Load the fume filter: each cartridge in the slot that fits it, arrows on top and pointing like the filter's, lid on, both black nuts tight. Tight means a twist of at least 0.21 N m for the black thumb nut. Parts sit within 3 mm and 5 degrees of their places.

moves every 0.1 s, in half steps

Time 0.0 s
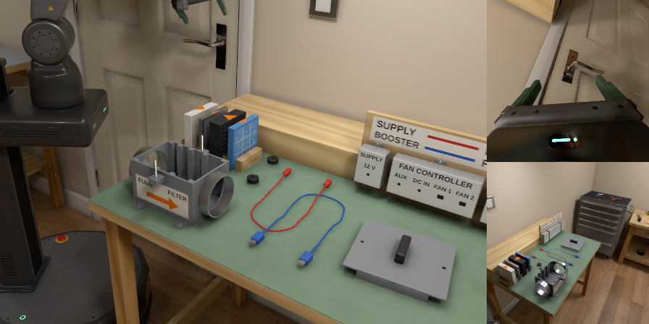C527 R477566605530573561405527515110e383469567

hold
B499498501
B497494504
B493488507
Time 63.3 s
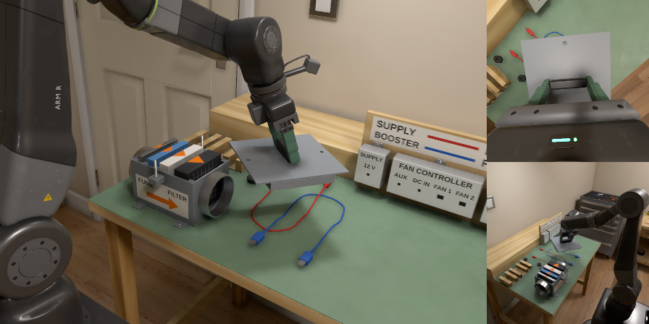C527 R525601455532594511533500406070e444500402

R400488541502466499500
R400494541500466500500
R399498542501466502500
R399498542501466502500
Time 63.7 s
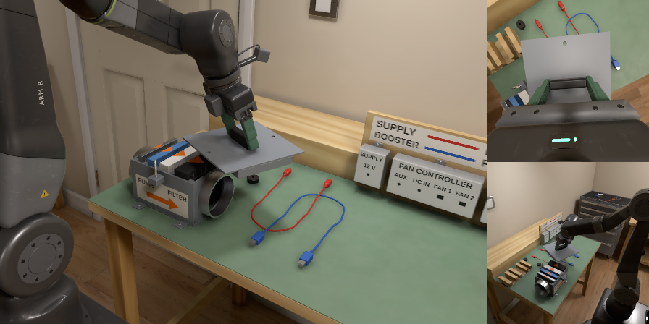C527 R504600465528594519556500417070e434498396

R400498541500464500500
R400498541500464500500
R405500541501468502500
R413504535501472502500
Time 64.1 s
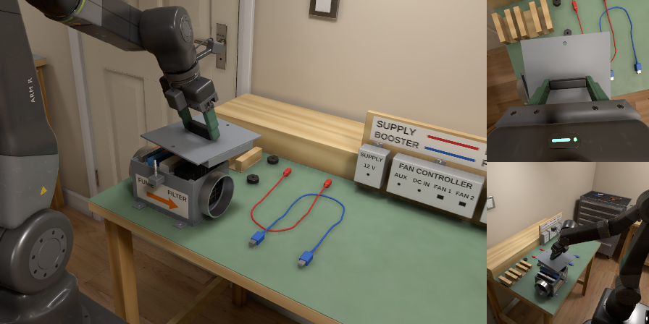C527 R483600474523594526575500434070e429497391

R430512529501476502500
R448518522500482500500
R468520514498488501500
R484520508
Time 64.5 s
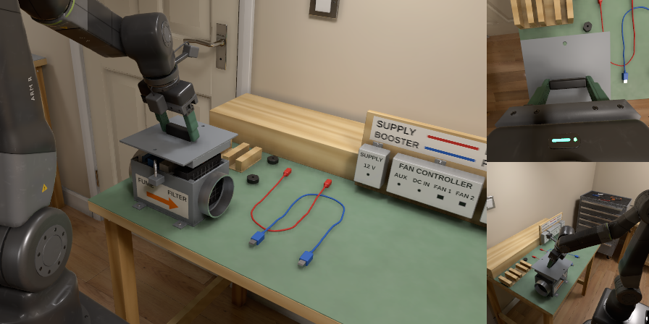C527 R473605478519594527583500444070e428497393

R495514503501498502500
R499508498
R501504497
hold
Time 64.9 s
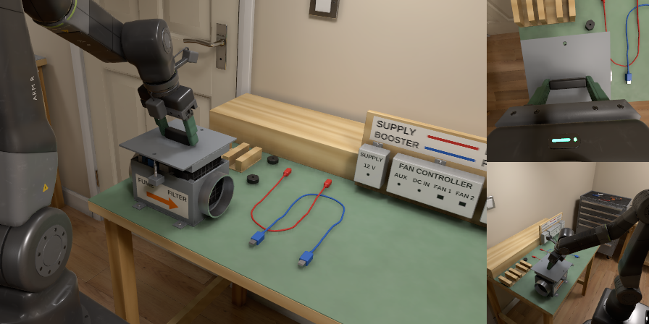C527 R472607478518594528583500444070e429498394

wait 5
R502498499
hold
hold
R499498498
hold
hold
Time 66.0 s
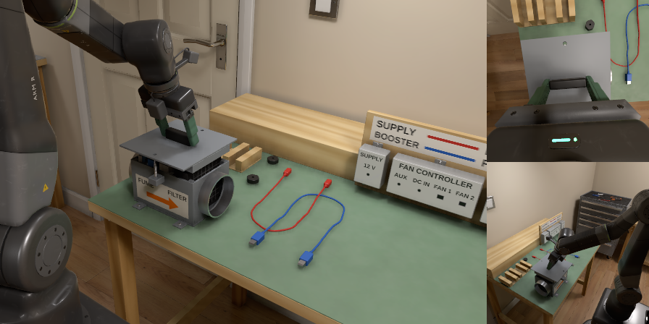C527 R473607478518594528583500444070e429498395

R499500498
R499504498502500499500
R499508498
R499508498
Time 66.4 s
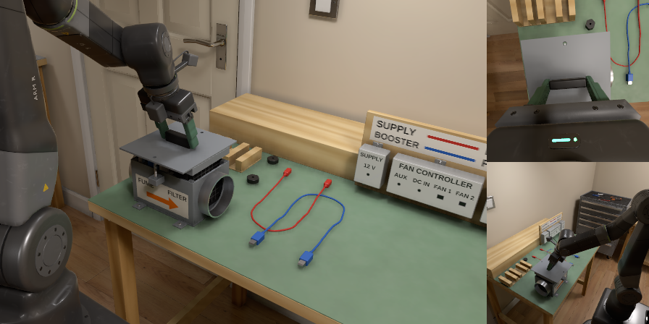C527 R472609478519594528583500444070e429498395

R499508498
R499508498
R499508498
R500510500
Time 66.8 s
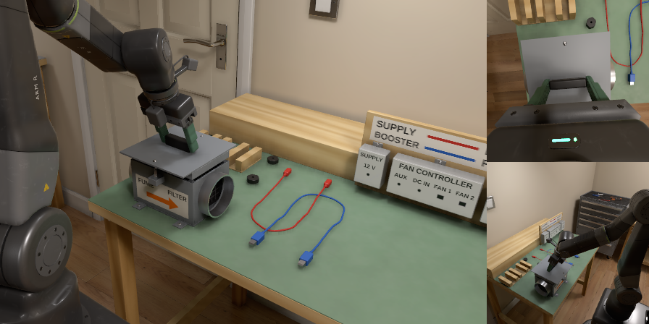C527 R472611478519594528583500444070e429498397

R502512499
R501510497
R499504498
hold
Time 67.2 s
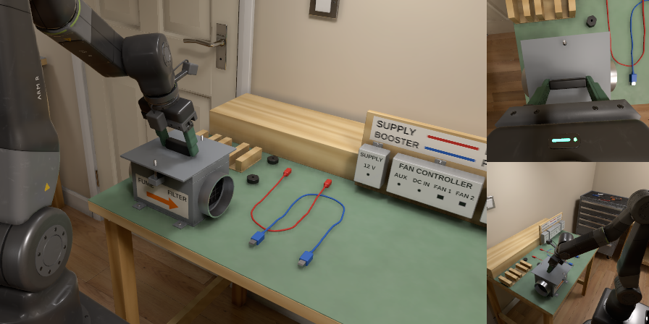C527 R472613478519594528583500444070e430498399

hold
R500502500500500500510
hold
hold
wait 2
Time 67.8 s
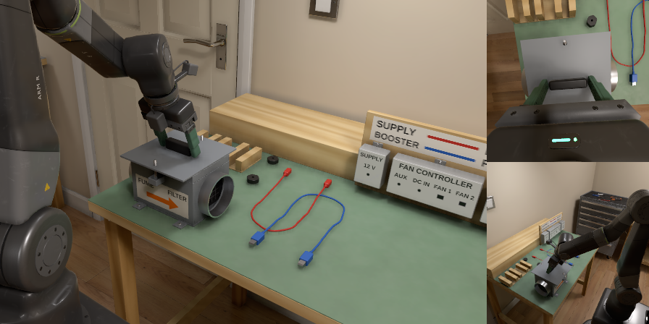C527 R472613478519594528583500444080e430498399

hold
R499490498
R500480500
R503468501500498500500
R507460503
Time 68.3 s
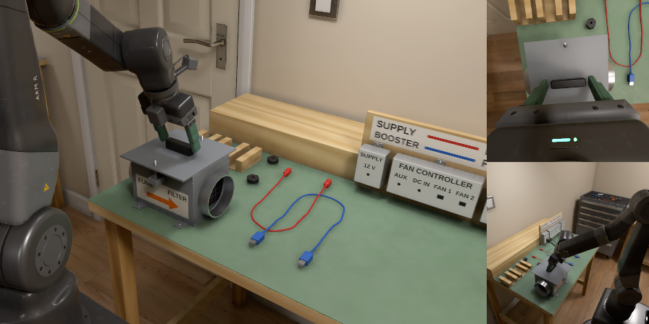C527 R473609478519594528584500445080e429498396

R516458513498494501500
R529462526495488503500
R543476541492482503500
R556488552492478503463
